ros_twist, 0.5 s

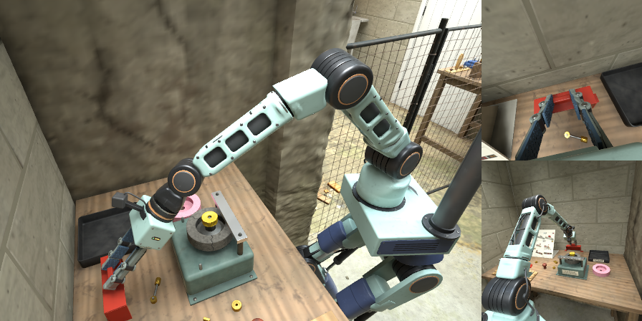R 740 252 957, 63 25 -73, 38 -93 1, 39. Base. Camera 474 648 1527, -3 -82 -58, -100 4 0

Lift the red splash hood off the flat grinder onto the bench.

twist: {linear: {x: 0.014, y: 0.010, z: -0.093}, angular: {x: 0.01, y: 0.01, z: 0.00}}
gripper: {position: 0.027}
cmd_vel: {linear: {x: 0.000, y: 0.000}, angular: {z: 0.000}}
